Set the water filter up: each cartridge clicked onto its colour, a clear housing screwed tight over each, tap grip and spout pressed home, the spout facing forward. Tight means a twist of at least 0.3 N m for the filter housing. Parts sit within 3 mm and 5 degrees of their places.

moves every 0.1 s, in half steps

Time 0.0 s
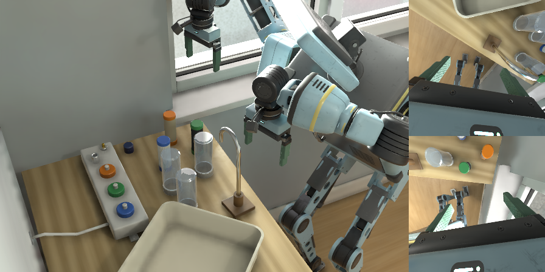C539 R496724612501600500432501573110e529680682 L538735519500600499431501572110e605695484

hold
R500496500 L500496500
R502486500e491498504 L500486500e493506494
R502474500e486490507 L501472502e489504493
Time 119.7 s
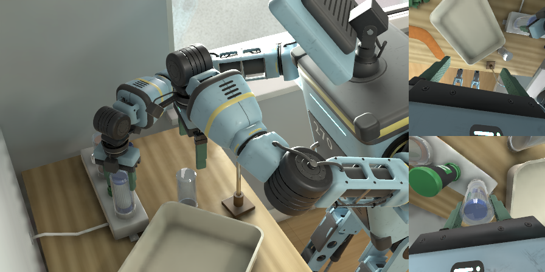C539 R441762516500600500594500466057e491708575 L492695476500600499467501594110e540669424

R500500500500518502500
R500500500500514502500
hold
hold
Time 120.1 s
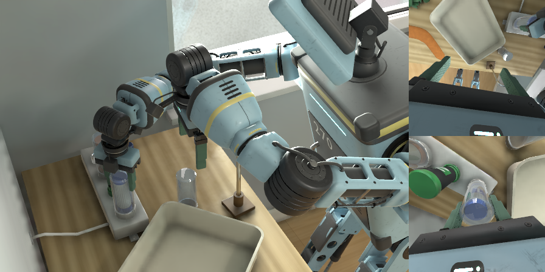C539 R441762516500600500593500463056e491708575 L492695476500600499467501594110e540669424

R500500500500510502516
hold
hold
hold
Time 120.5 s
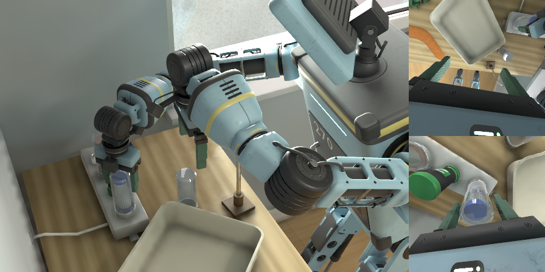C539 R441762516500600500591500460072e491708575 L492695476500600499467501594110e540668424

hold
hold
R500500500500454500500
R500500500500406500500
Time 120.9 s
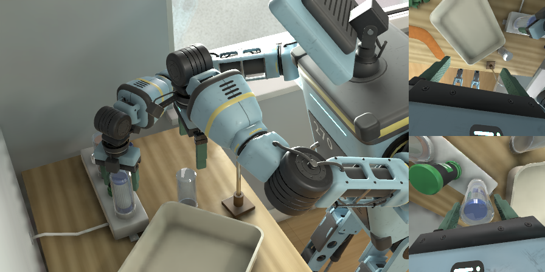C539 R441762516500600500598500482072e491708575 L492695476500600499467501594110e540669424

R500500500500390500500e498490500
R500500500500390500500
R500500500502390500500
R500502500502390499500
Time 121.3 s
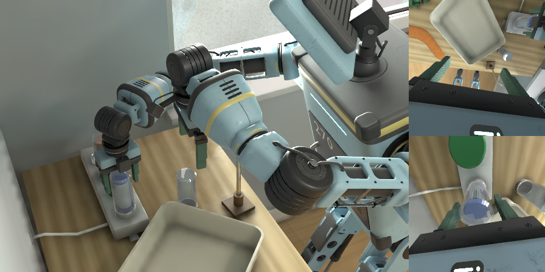C539 R441763516500600500580500561072e491707576 L492695476500600499467501594110e540668424

R500500500500392498500e498492500
R500498500500390500500
R500498500500390500500
R500500500500390500500
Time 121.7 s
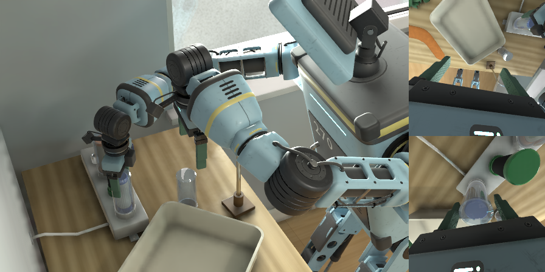C539 R441762516500600500509500600072e491706575 L492695476500600499467501594110e540669424

R500500500500392500500e498492500
R500500500500390500500
R498498500500390500500
R500502500502390500500
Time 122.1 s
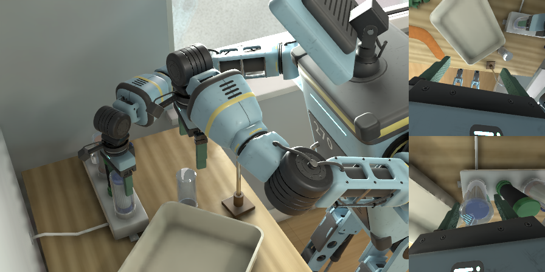C539 R441762516500600500432500574072e491705576 L492695476500600499467501594110e540668424

R500502500502388500500e498492500
R500496500500394500500
R500480500500426500500
R502462500500456500500
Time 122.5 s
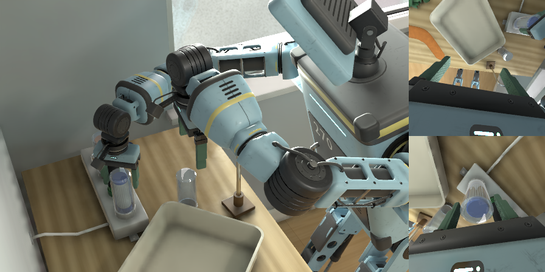C539 R441760516500600500401500516072e490703576 L492695476500600499467501594110e540669424

R504442501500468500500
R510432502500468500500
R533438510500464500500
R558454518502462500511e505476550
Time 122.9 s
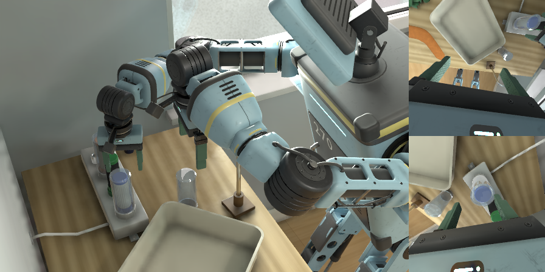C539 R446746518500600500401500490072e490697580 L492695476500600499467501594110e540669424

R573478523502464500500
R580498525500464498500
R583512523500462498500
R581518523500462498500
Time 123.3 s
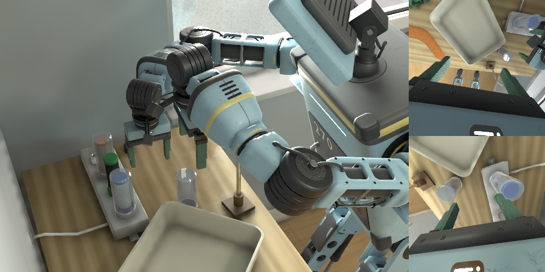C539 R464746523499600500408499462083e493697593 L492695476500600499467501594110e540669424

R583524523500462498500
R579526523500464500500e516508545
R569530520500466500500e514506536
R558530518500468498500
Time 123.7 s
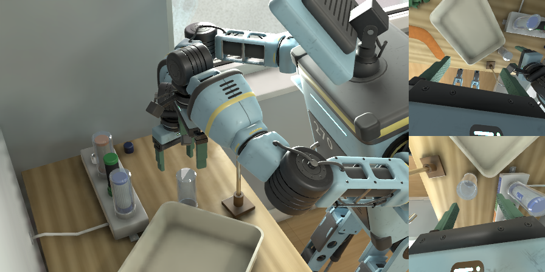C539 R480752527499600500421499438083e496699602 L492695476500600499467501594110e540668424

R540530512500472498500
R523524505500478498500
R510514502500488498500
R502504500500496500500
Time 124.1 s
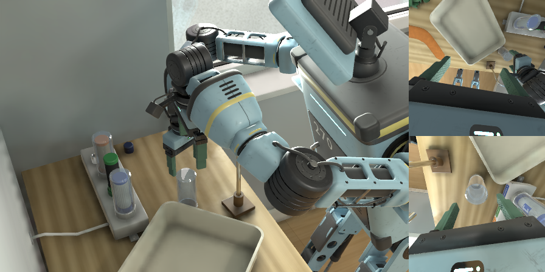C539 R484756529500600500430500428083e497701605 L492695476500600499467501594110e540669424

hold
hold
R500528498
R501556496
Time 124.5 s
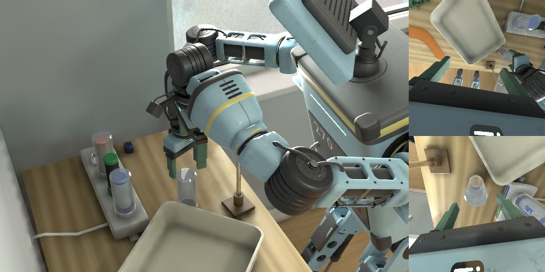C539 R485760528500600500430500428083e497703605 L492695476500600499467501594110e540668424

R502564499
R500558500
R500546500
R500530498
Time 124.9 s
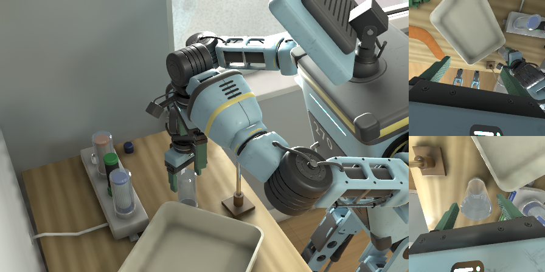C539 R485771528500600500430500428083e498709604 L492695476500600499467501594110e540669424

R500516498
hold
hold
R500498502500500500463
